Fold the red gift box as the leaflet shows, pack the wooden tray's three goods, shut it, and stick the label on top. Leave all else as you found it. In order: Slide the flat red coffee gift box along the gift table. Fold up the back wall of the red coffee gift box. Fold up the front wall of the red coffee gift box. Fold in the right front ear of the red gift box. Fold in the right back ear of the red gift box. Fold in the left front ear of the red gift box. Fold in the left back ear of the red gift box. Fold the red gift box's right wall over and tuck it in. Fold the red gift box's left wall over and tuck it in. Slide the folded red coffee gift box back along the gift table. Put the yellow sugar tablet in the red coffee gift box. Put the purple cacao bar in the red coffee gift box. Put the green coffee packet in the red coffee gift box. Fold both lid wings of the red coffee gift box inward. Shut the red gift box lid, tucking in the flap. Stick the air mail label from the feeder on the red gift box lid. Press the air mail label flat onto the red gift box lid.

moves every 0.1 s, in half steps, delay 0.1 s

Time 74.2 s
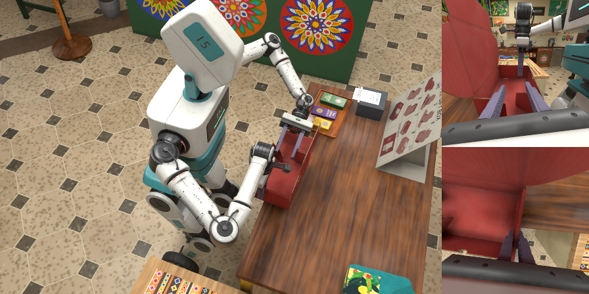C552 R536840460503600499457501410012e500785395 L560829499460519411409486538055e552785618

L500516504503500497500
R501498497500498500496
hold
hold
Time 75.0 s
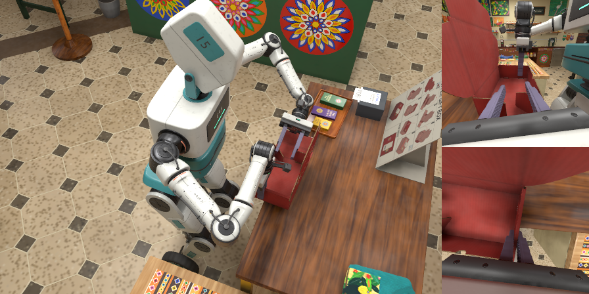C552 R536840459503600497457498410009e501785395 L560829499460519410409486538055e552785618

R503504501
R501512502
R501520502
R501522502
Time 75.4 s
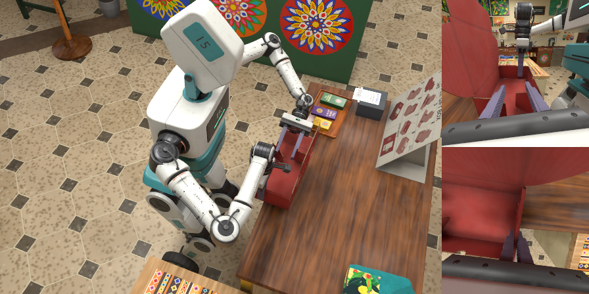C552 R536841459503600497457498410008e500786395 L560829499460519410409487538054e552785618

R501528502 L502514506
R501536502
R501536502
R501532502
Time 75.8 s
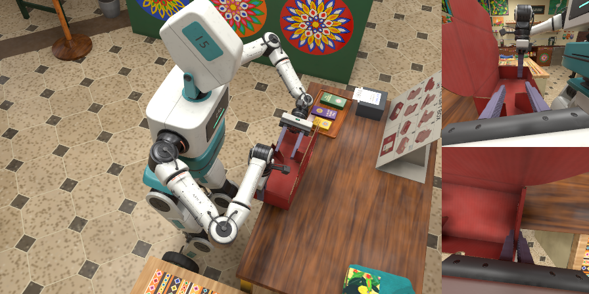C552 R536843459504600498457500410009e499787394 L560829499460520411408488538055e552785618

hold
hold
hold
hold
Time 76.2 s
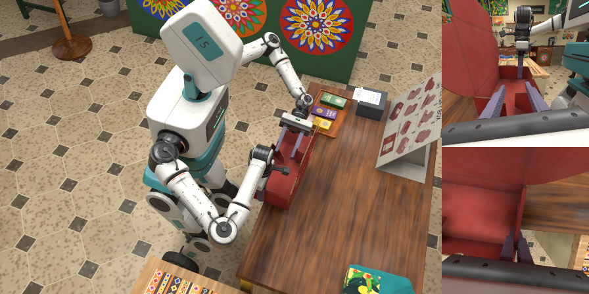C552 R536844459504600498457500410008e499787394 L560829499460520411408488538055e552785618

hold
hold
R502530504
R502538504
R502542504503500503495
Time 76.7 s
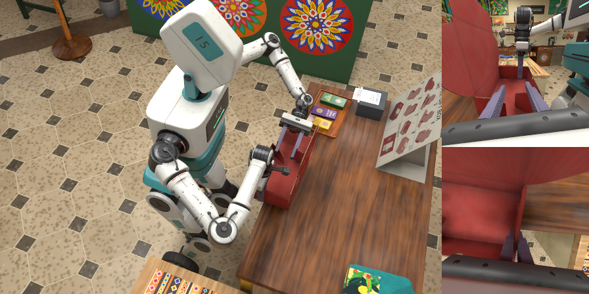C552 R536844459504600498457500410009e499788395 L560829499460520411408488538055e552785618

R502542504
R500538504
hold
R499530503501498502500
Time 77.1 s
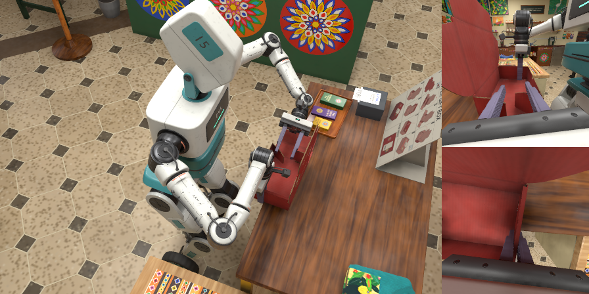C552 R536846459504600498456500410008e498789395 L560829499460520411408488538055e552785618

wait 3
R499516503
R500504504501498502510
R500500506501498502507
R501500508
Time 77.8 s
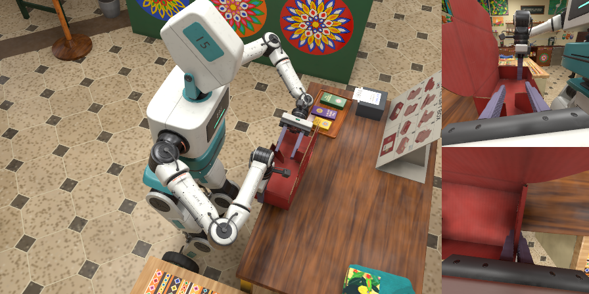C552 R536846459503600499456500410008e499789395 L560829499460519411409487539055e552785618

R502502506
R503500501
R503490501500500500497
R501478502
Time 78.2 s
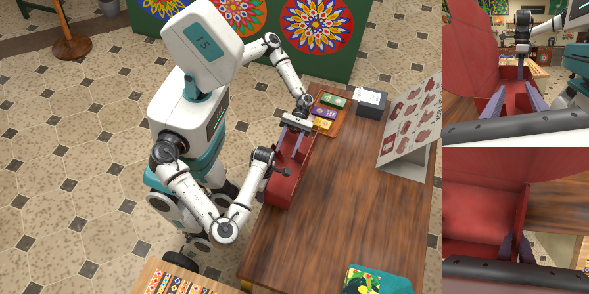C552 R536846460503600499457500410015e499789395 L560829499460520411409487538055e552785618

R501474502
R503474501502500499493
R501482497502500499493
R503484501503498497494
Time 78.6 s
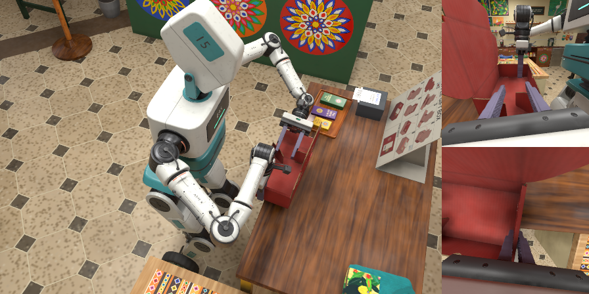C552 R536842459502600497456498410011e500787395 L560829500459519411409486539056e552785618

R503486501507498495494
R501488502511500495495
hold
R505494507
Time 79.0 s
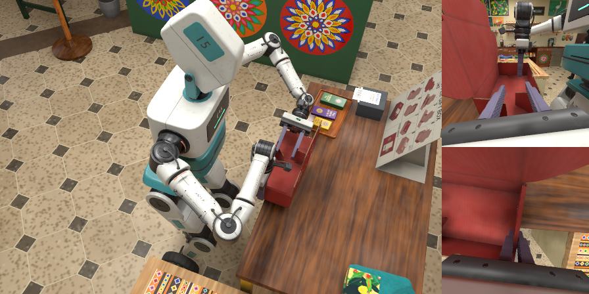C552 R536840458501600493457494410010e502785397 L560829499459519411409486539055e552785618

R505502507
R503508507
R503512507
R503512507
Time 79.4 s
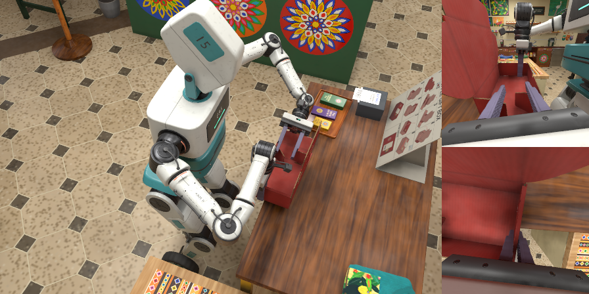C552 R536841458501600494457495410009e502786396 L560829499459519411409486538055e552785618

R503512507
R502512506
R502514504
R502514504
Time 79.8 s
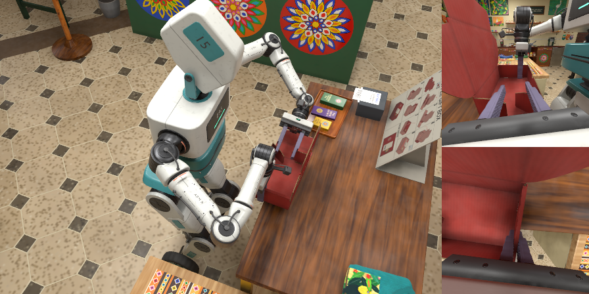C552 R536844459502600496457497410008e500788396 L560829499459519411409487539055e552785618

hold
hold
hold
R500500500500500500500
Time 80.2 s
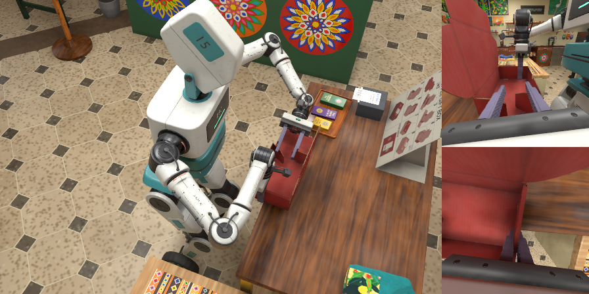C552 R536846459502600499457500410008e499789395 L560829499460520411409487539055e552785618

hold
hold
hold
R500502500500500500508
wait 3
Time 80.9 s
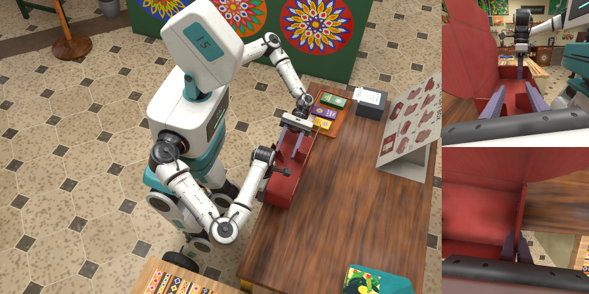C552 R536846459502600498457499410008e499789395 L560829499460520411409487538055e552785618

R499502498500500500500
R498496501
R500484504502498499497
R501478502
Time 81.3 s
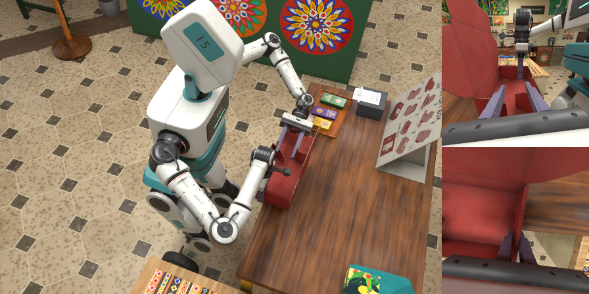C552 R536845460503600499457500410016e499788395 L560829499460519411409487538055e552785618

R501478497500500500490
R498484496
R498490496498500501484
R499492498
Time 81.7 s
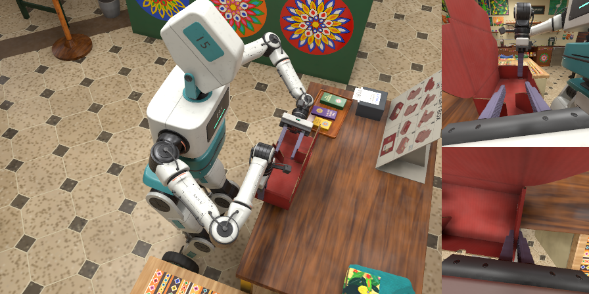C552 R536841459503600499457500410009e500786395 L560829499460520411409487538055e552785618

R502492499e497484493
R500494500e493480488
R500494500e490484487
Re491488489
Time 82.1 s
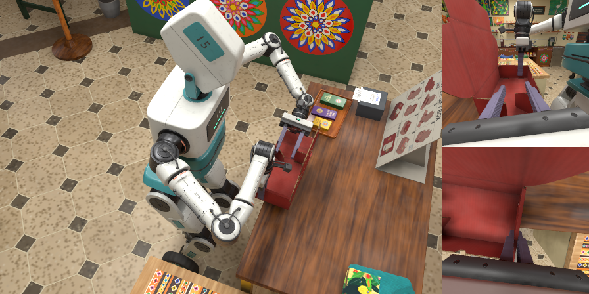C552 R536840459502600496457498410008e501784395 L560829499460519411409487538055e552785618

hold
hold
hold
R503504501
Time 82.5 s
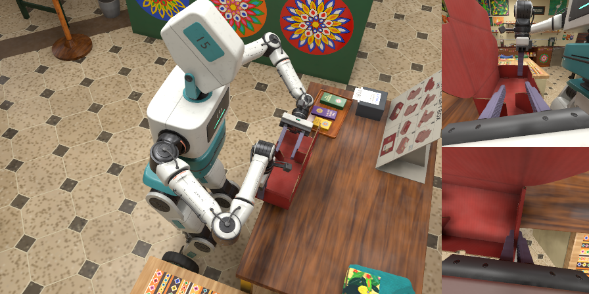C552 R536840459502600496457497410008e501782395 L560829499460519411409487538055e552785618

R503512501
R501516502
R501520502
R501524502
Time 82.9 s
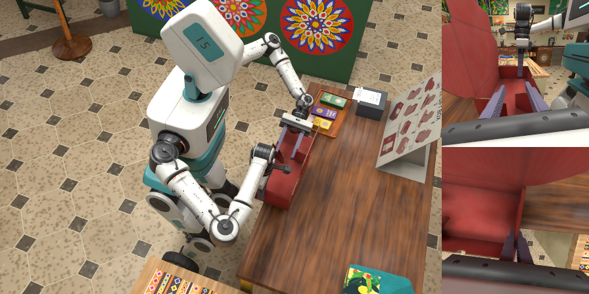C552 R536842459503600498457500410008e500783394 L560829499460520411409487538054e552785618

R501532502
R501540502
R501548502
hold
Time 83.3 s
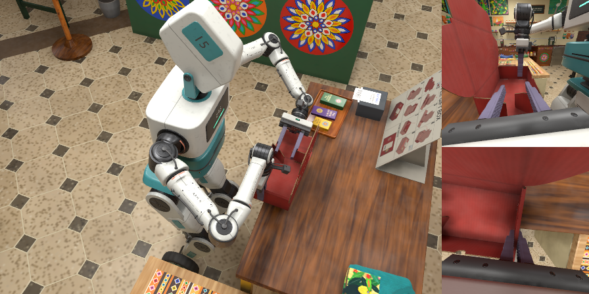C552 R536842459504600498457500410008e500783394 L560829499460520411408488538055e552785618

R501546502
hold
hold
R501532502 L503490503
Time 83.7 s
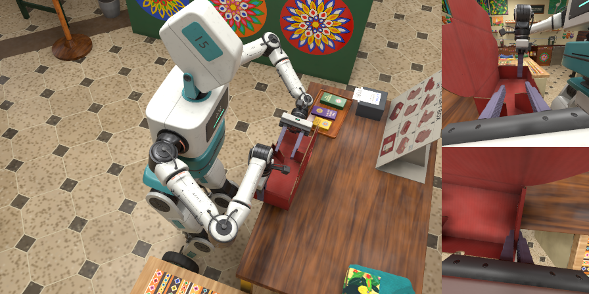C552 R536842459505600498457500410008e499784394 L560829499460520411408488538055e552785618

R501524502 L503468501
R501514502 L502452495
R502506504 L501456487501498497493
R502504504 L495476452502492490500
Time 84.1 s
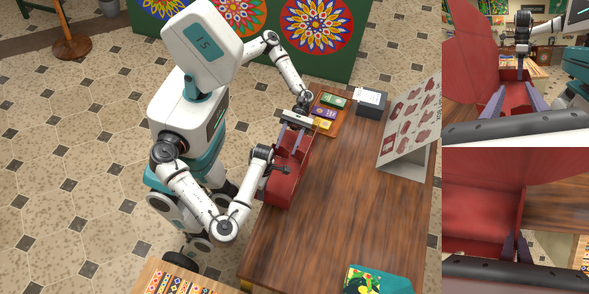C552 R536842459504600498457500410008e500784394 L560824499460521411408487538055e551783619

L487496417505486485500
L484504403506484482500e537500459
L485508407506484482493e543494448
L480506420502490490500e541494448
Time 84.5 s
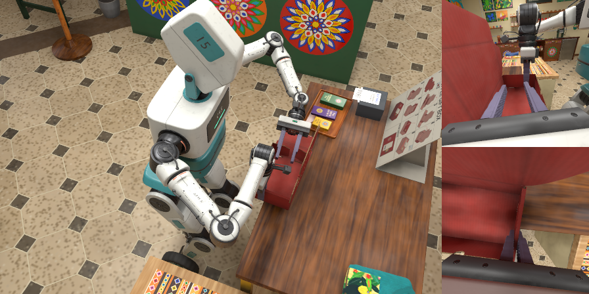C552 R536842459503600498458500409008e500784394 L558821484470527409405496530048e556782614

L474506433500494496493
L475506439
L475506439500496500493
L474506437500494500500
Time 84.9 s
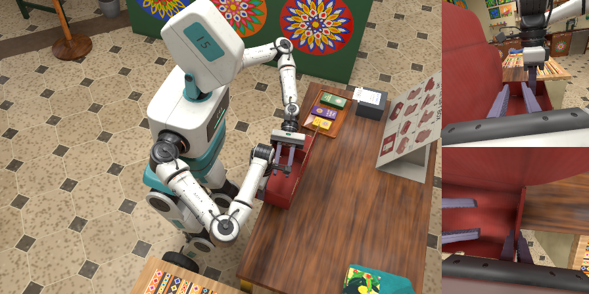C552 R536842459503600498458500409008e500784394 L553822468476529407403500525034e564781602

L473506440500496500493
R499506498 L477508449500498500500
R499510498 L484512461500496500493
R499512498 L492518480
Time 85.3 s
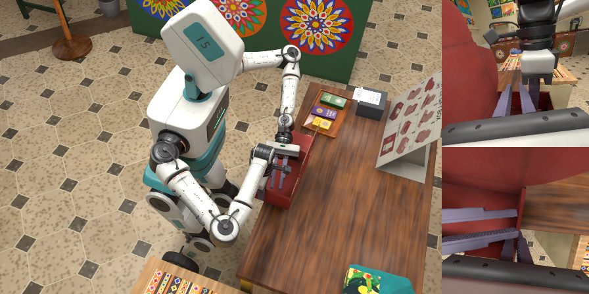C552 R536842459503600498458500409008e500784394 L547823455479529407403500522020e571780589

R499516498 L498522494502500499495
R499518498 L502522499504500498500
R499522498 L503526501506500500497
R499524498 L501532502509500501500
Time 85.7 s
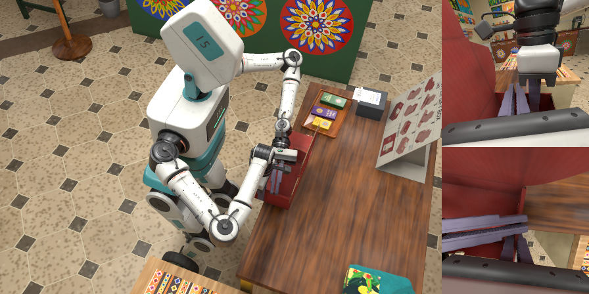C552 R536842459503600498457500410008e500784394 L546826452480530407402501521006e572781585

R499528498 L497540503510500502500
L497540503
hold
hold
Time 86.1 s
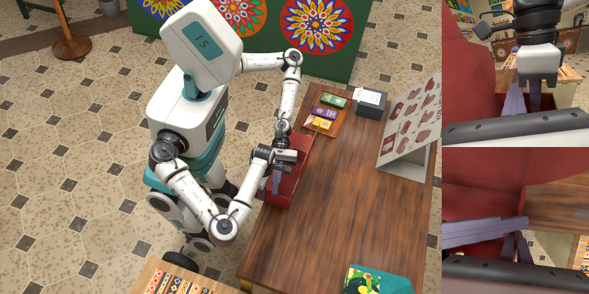C552 R536843459503600498457500410008e500784394 L546826451481531407402502520000e572781584

hold
hold
hold
R497520499 L500522506506502504500
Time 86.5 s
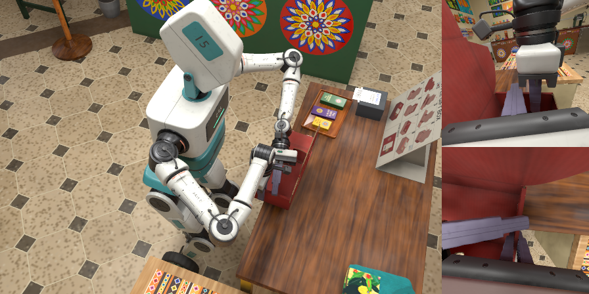C552 R536843459503600498457500410008e500784394 L546826451481530407402502521000e572781584

R497516499 L500506506502502506500
L503498514502500504500
L507496521
R499518498 L507504517
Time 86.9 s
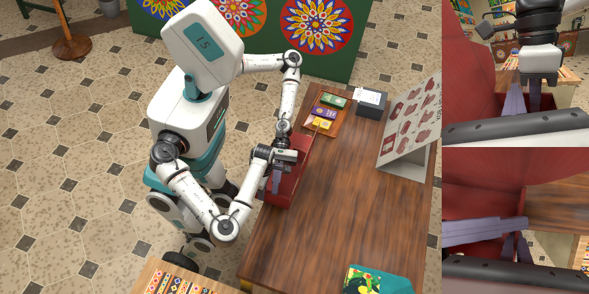C552 R536843459503600498458500409008e500784394 L546826452480529406402500521000e571783586

R499520498 L505514507
R499524498 L503524503506500500500
R499526498 L503532503511500500500
R499530498 L503540503513500501500
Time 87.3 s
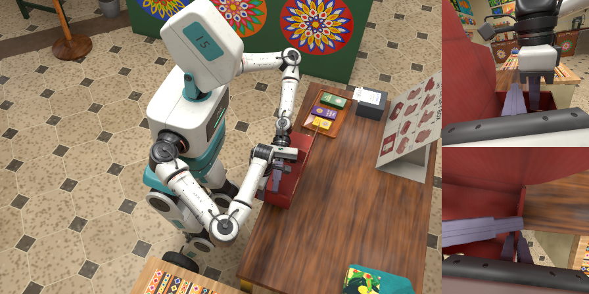C552 R536843459503600498458500409008e500784394 L547825454480529406402501521000e571782587

R499532498 L503546503513500501500
L504548505
hold
L502546506
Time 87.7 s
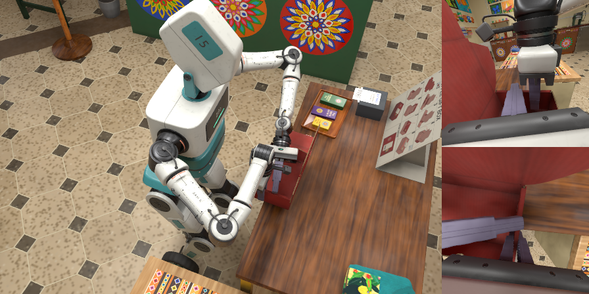C552 R536843459503600498458500409009e500784394 L547826454481531407402502521000e571780586

hold
R497528499502500499504 L500542506
R497524499 L501522508509500505500
R497518499 L505502513504500505500
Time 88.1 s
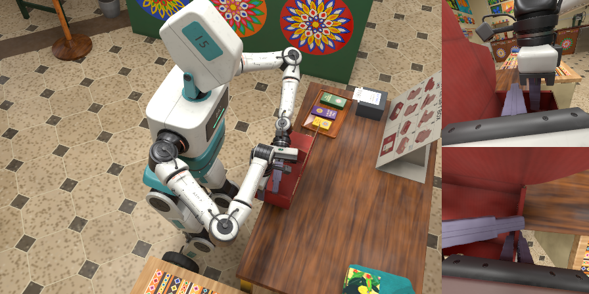C552 R536843460503600498458499409008e500784394 L547826454481530407402502521000e571781586

R497510499 L514490533501502502500
R497506499 L522478554500502500500
R499504498 L529480577500504500500
L536488591500504500500
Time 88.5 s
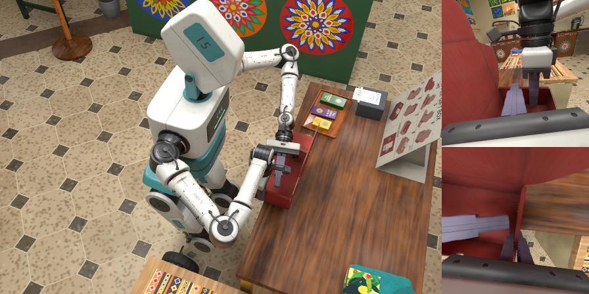C552 R536843459504600499458500409009e500784394 L550823461479529407402500522000e568781596

L536494598500504500500
L534494598500504500500e443488578
L530496600
L525494602
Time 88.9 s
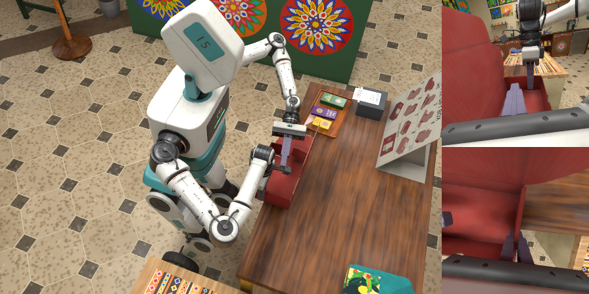C552 R536843459503600499458500409009e499784394 L557821482477530407403500524000e556781615

L521496604
L518496601500498504500
L496494590500484522500
L473492582500468541500
